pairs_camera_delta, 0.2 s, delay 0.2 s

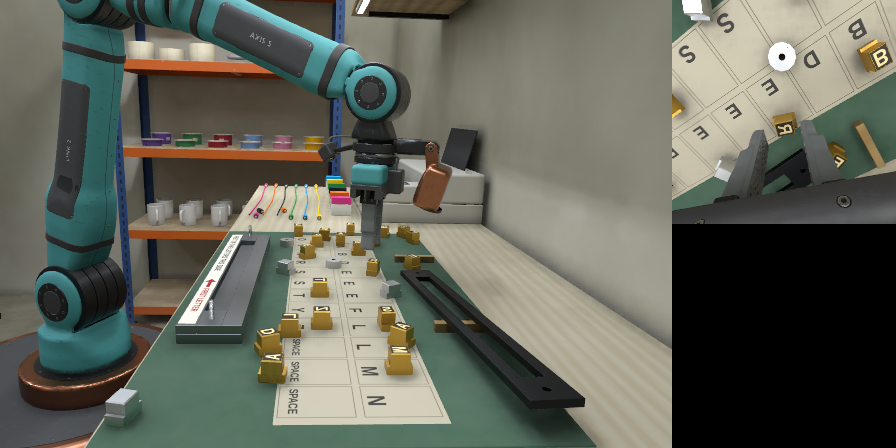R 56 24 782, -3 97 22, 29 -20 94, 32. Camera 263, 3 -97 -22

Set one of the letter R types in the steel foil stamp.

position x=+1 y=+10 z=+2 rotation rx=+0.0 ry=+0.0 rz=-0.2
